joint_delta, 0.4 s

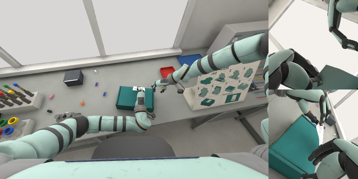R joints 94 51 -133 98 11 13 68, 434 -164 149, 0 0 -100, 30 95 0, 30, tips 13 19 104, 18 60 106, 3 61 106. L joints 36 8 -84 87 -25 -114 130, 422 -41 178, 87 12 -49, -50 6 -87, 0, tips 12 -33 104, 17 -41 104, 4 -42 104. Torso joints 415. Base. Head -1 55. Camera 69 -2 696, 57 -1 -82, -3 -100 0

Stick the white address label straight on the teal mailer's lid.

R500499500500500500500501t500500500i500500500m500500499 L465472508436469506561500t501492497i500506497m500502499 B500500500
